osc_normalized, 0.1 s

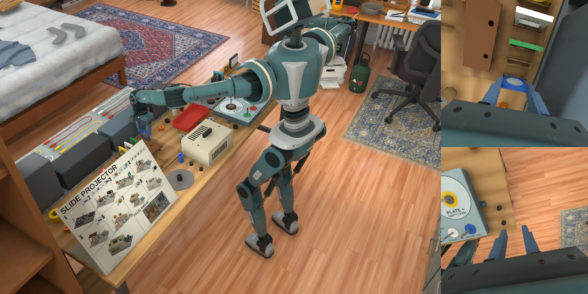R 390 -473 152, 1 0 -100, 26 -96 0, 31. L 483 510 57, 1 0 -100, 97 26 1, 49. Base. Camera -797 1195 1201, 55 -51 -67, -69 -73 -1

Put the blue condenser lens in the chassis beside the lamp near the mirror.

[0.000, 0.000, 0.000, 0.000, 0.000, 0.000, 0.44, 0.002, -0.003, 0.042, 0.000, 0.000, 0.000, 0.29, 0.000, 0.000, 0.000]
